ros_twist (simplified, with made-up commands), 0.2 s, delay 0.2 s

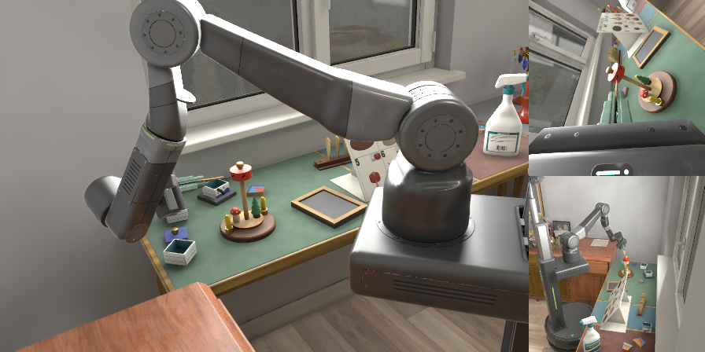R 552 -63 188, -33 -91 -25, -46 39 -80, 2. Base. Camera 30 753 645, 36 -83 -43, -93 -36 -9

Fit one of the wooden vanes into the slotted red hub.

twist: {linear: {x: -0.004, y: -0.009, z: -0.006}, angular: {x: -0.01, y: 0.01, z: 0.00}}
gripper: {position: 0.000}
cmd_vel: {linear: {x: 0.000, y: 0.000}, angular: {z: 0.00}}
